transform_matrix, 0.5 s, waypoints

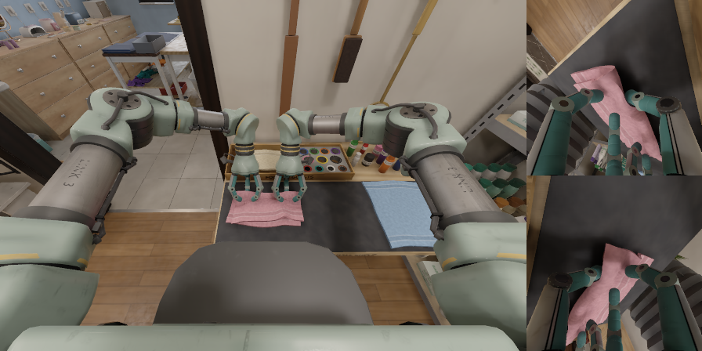R 450 -84 36, -46 0 -89, -89 0 46, 36, tips 0 -26 147, 23 13 146, -23 13 147. L 450 56 38, -46 -1 -89, 89 0 -46, 36, tips 0 26 147, 23 -13 147, -23 -13 147. Base. Head 0 49. Camera 105 0 540, 66 0 -75, 0 -100 0
right matrix: 0.004 -0.887 -0.462 0.450 -1.000 -0.004 -0.001 -0.084 -0.001 0.462 -0.887 0.036; gripper: 0.036; thumb: 0.000 -0.026 0.147; index: 0.023 0.013 0.146; middle: -0.023 0.013 0.147
left matrix: -0.005 0.888 -0.459 0.450 1.000 0.002 -0.006 0.056 -0.004 -0.459 -0.888 0.038; gripper: 0.036; thumb: 0.000 0.026 0.147; index: 0.023 -0.013 0.147; middle: -0.023 -0.013 0.147
base: 0.000 0.000 0.000
head: 0.000 0.849

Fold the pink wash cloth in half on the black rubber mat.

right matrix: 0.004 -0.935 -0.355 0.466 -1.000 -0.004 -0.002 -0.085 0.000 0.355 -0.935 0.051; middle: -0.022 0.013 0.147
left matrix: -0.004 0.936 -0.352 0.466 1.000 0.002 -0.006 0.058 -0.005 -0.352 -0.936 0.053
